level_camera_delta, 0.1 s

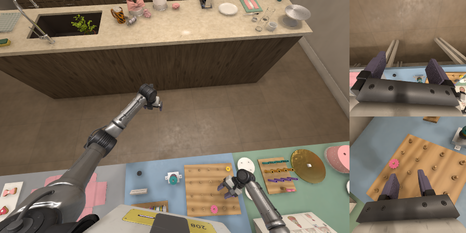R 296 866 -160, -60 60 -53, -66 0 75, 45. L -142 730 352, 0 100 0, 99 0 -15, 94. Base. Camera 1003, 0 93 36, 100 0 0

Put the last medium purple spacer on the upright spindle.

R546515483500500500500 L500500500 B500500500
